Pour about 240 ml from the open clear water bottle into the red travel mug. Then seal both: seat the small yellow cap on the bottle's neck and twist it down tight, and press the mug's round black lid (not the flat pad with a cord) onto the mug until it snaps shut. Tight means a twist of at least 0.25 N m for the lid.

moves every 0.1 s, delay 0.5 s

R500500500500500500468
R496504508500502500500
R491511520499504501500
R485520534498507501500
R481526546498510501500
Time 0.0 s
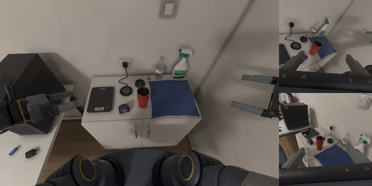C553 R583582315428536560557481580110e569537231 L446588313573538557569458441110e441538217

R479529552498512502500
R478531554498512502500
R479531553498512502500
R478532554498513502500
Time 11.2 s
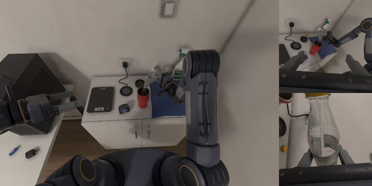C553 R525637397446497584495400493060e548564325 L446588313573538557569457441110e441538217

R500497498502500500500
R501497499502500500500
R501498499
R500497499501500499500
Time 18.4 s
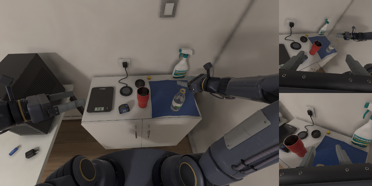C553 R558626370452556568582501558054e574536277 L446588313573538557569458441110e441538217

R465498552492506495500
R466504551492506496500
R469516547493505496500
R475536538495504497500
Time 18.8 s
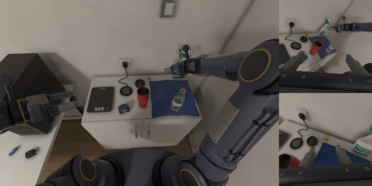C553 R543624393462566564586500551054e562538291 L446588313573538557569458441110e441538217

R483551527
R491560517499501500500
R496562510
R497562508e500535524
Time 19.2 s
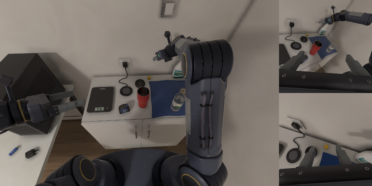C553 R529624416471576558590501544054e538547308 L446588313573538557569458441110e441538217

R498555506
R499544504
R500528502
R500513500
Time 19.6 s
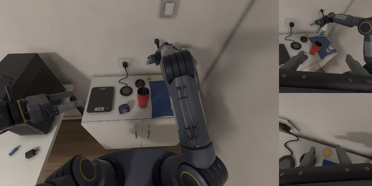C553 R522646427475579556591500541054e529564322 L446588313573538557569458441110e441538216

R500503499
hold
L500499499
R501504499
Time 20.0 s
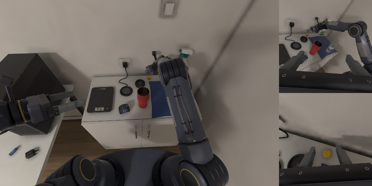C553 R521667430475579556591500541054e530577331 L446588313573538557569457441110e441538216

R501515499
R501524499
R501527499
R501524499
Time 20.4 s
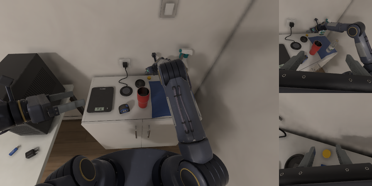C553 R521669430475579556591500541054e530580332 L446588313573538557569457441110e441538217

R501518499
R500511499
R500505499
hold
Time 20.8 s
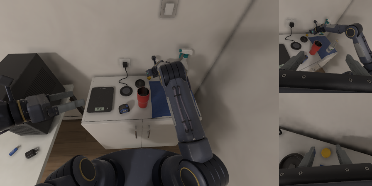C553 R521677430475579556591500541054e531583334 L446588313573538557569457441110e441538217

hold
R501499499500500500460
R501499499500500500460
R500499499500500500460
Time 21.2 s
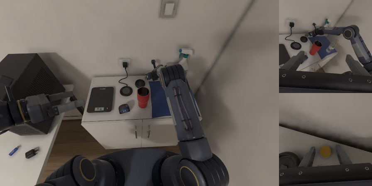C553 R521684430475579556591500541054e533588336 L446588313573538557569457441110e441538217

hold
R500499499500500500462
hold
hold
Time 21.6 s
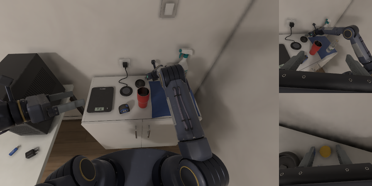C553 R521684430475579556591500541054e533589336 L446588313573538557569457441110e441538217

hold
hold
hold
R501484497 L514507503502501501468
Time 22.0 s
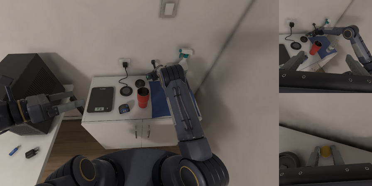C553 R521684430475579556591500541031e533589336 L446588313573538557569457441110e441538217

R502466495501501500500 L529515508504503501500
R503448494501502500500 L542521512506504501500
R503440493500502500500 L550526516507504502500
R504434493500502500500 L556529518508505502500
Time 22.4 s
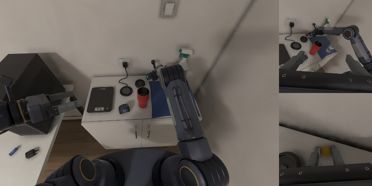C553 R521684430475579556591500541031e533589336 L446588313573538557569457441110e441538217

R504433493500503500500 L557529517508505502500
R504437492499503499500e486472476 L554528516508504502500
R504437491499503499500e488475476 L553528515508504502500
R508444484500504500500e493473473 L550527515507504502500
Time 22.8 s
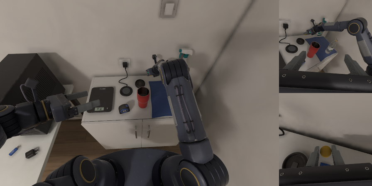C553 R521668428476578557592500539031e532579332 L459595317575535556566463435095e438538218

R513449475500506500500 L551527515507504502500
R518461463500508500500 L552528515507504502500
R523477451500511500500 L553529515508504502500
R528489441500513500500 L557530517509504502500
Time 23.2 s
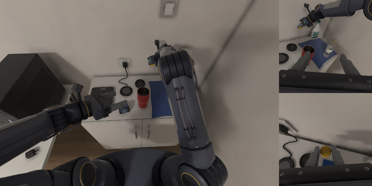C553 R523641425478579558593500536031e527564321 L483608325578531555562472427078e423535235

R530497439499513500500 L556530517509504502500
R530500439499513499500 L555530517508504502500
R529500438499513499500 L553529517508503502500
R529500437499514499500 L546525515507503502500
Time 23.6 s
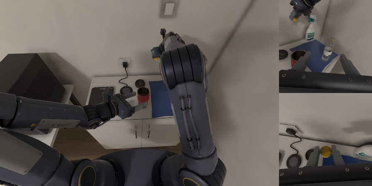C553 R529621412484578560597500526031e525550307 L505620332581527552558482420078e419537273

R530500437499514500500 L536518511506502501500
R528502439500514500500 L521510506503501500500
R528506440500514499500 L509504502
R524509449500513499500 L501501500501500500500
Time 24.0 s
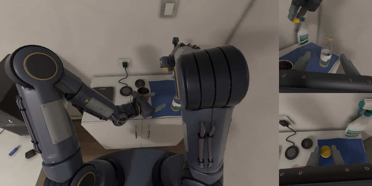C553 R541620386495578562600500507031e527537285 L529633339583523550553493415078e438550307

R517511463499512499500 L499500500
R511509479499508499500
R505504491
hold
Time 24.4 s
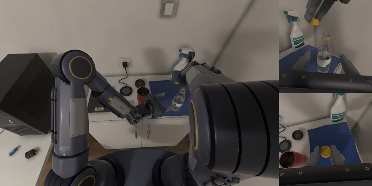C553 R553621360507578562599501487031e526533264 L542640343585521549550500414078e453559317

hold
hold
hold
L500499499
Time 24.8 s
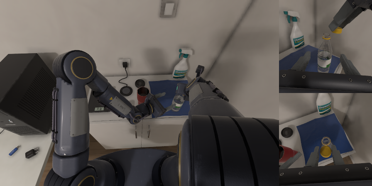C553 R559625346516579559596500473031e521534254 L542640344584521549550500414078e454560318

L500498498
hold
hold
hold
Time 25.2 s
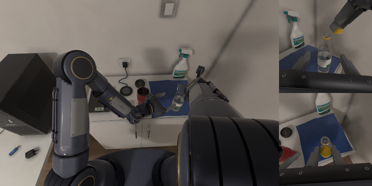C553 R559625346517579559596500473031e521534254 L542640344584521549550500414078e453560318

L507512504
L515524509
R500500499 L522533512
L525537513500500500500
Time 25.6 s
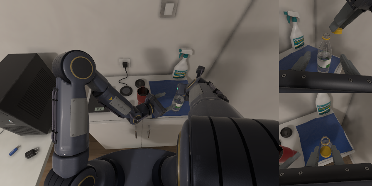C553 R559625346517579559596500473031e521534254 L542639344584521549550500414078e453560317

L524534513
L521527512
L519519511
L519514510
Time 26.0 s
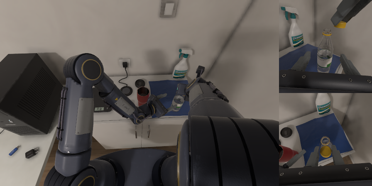C553 R559625346517579559596500473031e521534254 L546646347584521549550500414078e457565321

L518510510
L515507509
L509503505
L503500501
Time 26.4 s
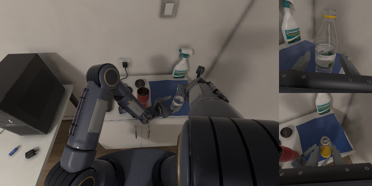C553 R559625346517579559596500473031e521534253 L557660352585521549550500414078e468579327

hold
L499499499500500500460
L499499499500500500460
L499499499500500500460
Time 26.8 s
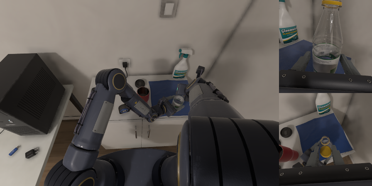C553 R559625346517579559596500473031e521534253 L564665357584521549550500414078e473585328

L500499499500500500460
L500499499500500500460
L500500499500500500490
L499500499500500500490
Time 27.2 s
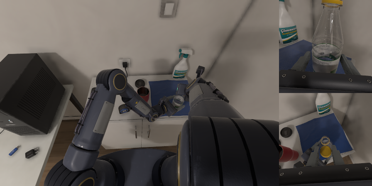C553 R559625346517579559596500473031e521534253 L564665357584521549550500414078e474586328

L499499499500500500490
hold
hold
hold
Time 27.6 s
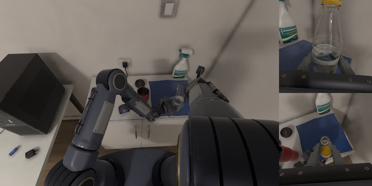C553 R559625346517579559596500473031e521534253 L564665357584521549550500414061e474586328

hold
R502500510
R504502521501501500500
R505504525 L500500499
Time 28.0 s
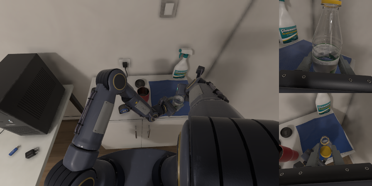C553 R559625346517579559596500473031e521534253 L564665357584521549550500414061e474586328

R504505522
R503506512
R501508503
R499507500
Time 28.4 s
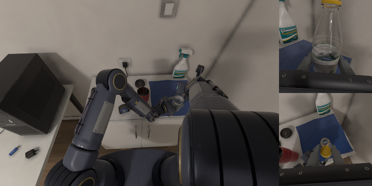C553 R560625349517579559596500473031e521534256 L564665357584521549550500414061e474586328

R499505499
R499504498
R499505498
hold
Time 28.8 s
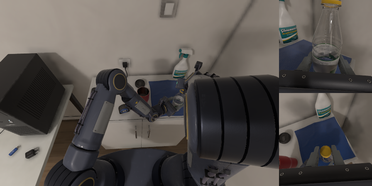C553 R562628357517578560596500472031e525533266 L564665357584521549550500414061e474586328

hold
R500500499
hold
R500500498499500500515
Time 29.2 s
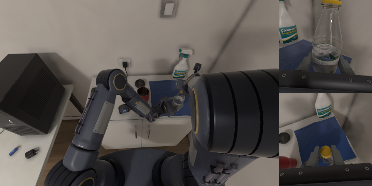C553 R562630357517578560596500472031e528533268 L564665357584521549550500414061e474586328

hold
hold
R499500499
R499499499499498499500
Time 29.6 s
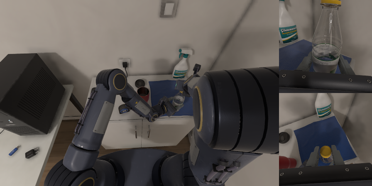C553 R562631357517578560596500472031e529532269 L564665357584521549550500414061e474586328

R498499499496488492500
R498499499492477484500
R497500498489467478500
R497501497487460475500
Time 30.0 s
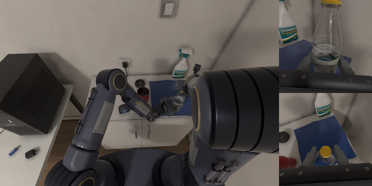C553 R562632357517579559596500472046e529533269 L564665357584521549550500414061e474586328

R498501496487457475500
R499501496487457475500e519497502
R500501496487455475500e522497502
R501501497487455477500
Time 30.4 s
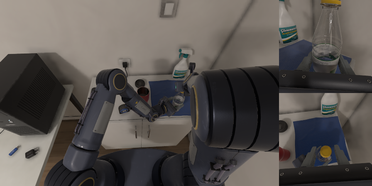C553 R561632357516581556598482497046e528533269 L564665357584521549550500414061e474586328

R503500497487454479500
R503499498488453479500
R503498499488452480500
R502498501488452481500
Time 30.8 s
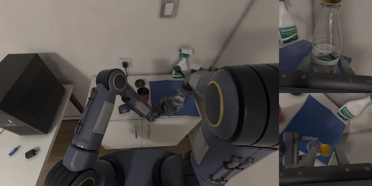C553 R560633356514586549566455560046e534532270 L564665357584521549550500414061e474586328

R502498502489452483500
R500498502489452484500
R498498501489451485500
R496498501490449486500
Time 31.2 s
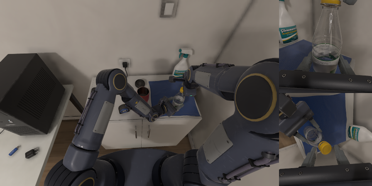C553 R562633355511591540496460591046e545531270 L564665357584521549550500414061e474586328

R496499500490450488500
R496500499490449488500
R497500498491450490500
R497500497491449491500
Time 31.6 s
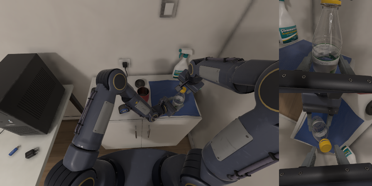C553 R562632357509595531427485566046e556531273 L564665357584521549550500414061e474586328

R498500496492450493500
R499500497492449494500
R500499497492448495500
R500500498492448496500e502503510
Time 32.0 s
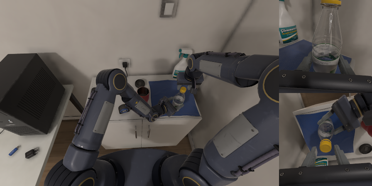C553 R561632357506597522400507497046e561533277 L564665357584521549550500414061e474586328

R500499499493448497500
R500500499494449498500
R500500498495457499500
R499499499496466500460
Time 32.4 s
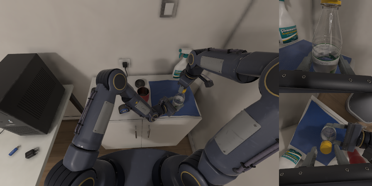C553 R561633356503599512432511428046e564534280 L564665357584521549550500414061e474586328

R499499499498482500460
R499499499499494500460
hold
hold
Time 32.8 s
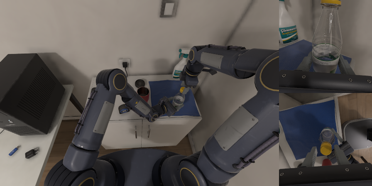C553 R561633356501600503502503400046e566536284 L564665357584521549550500414061e474586328

R499499499501501500465
hold
hold
hold
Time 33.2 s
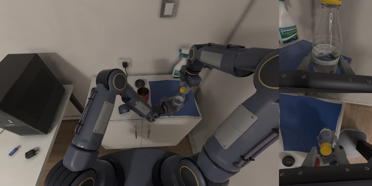C553 R561633356500600500525500403042e567537286 L564665357584521549550500414061e474586328

hold
hold
hold
R498499499
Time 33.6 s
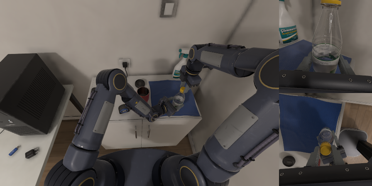C553 R561633355500600500524500403031e567537286 L564665357584521549550500414061e474586328

hold
hold
hold
R498500500500513500500
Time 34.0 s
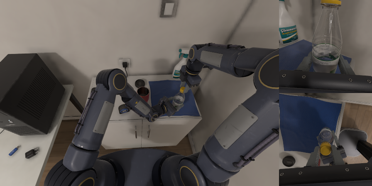C553 R561633355500600500524500403031e567537286 L564665357584521549550500414061e474586328

R498500500500528500500
R498499499501540500500
R499499499501549501500
R499500499501553501500e488498502
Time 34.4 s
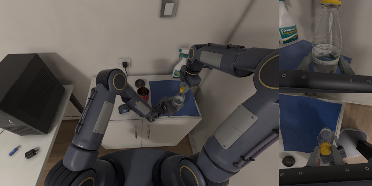C553 R561633355500600500524500403031e567537286 L564665357584521549550500414061e473586328

R499500500500552500500
R498499499500553500500
R498499499501553501500
R499500499501554501500
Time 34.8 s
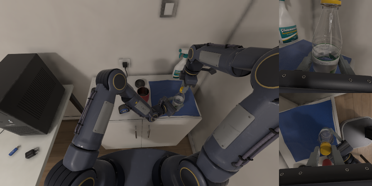C553 R561633355501600500478500402031e566537286 L564665357584521549550499414061e473586328

R499500499500552501500
R498499500500552501500
R498499500500554501500e483500503
R498499499501553501500
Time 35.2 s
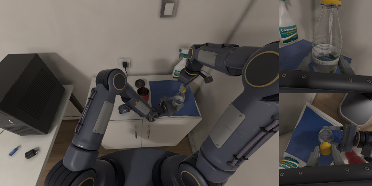C553 R561633355501600500415501447031e561536287 L564665357584521549551499414061e473586328

R498499499501552501500
R498500499501554502500
R498500500501552502500
R498499500502553501500e479502504
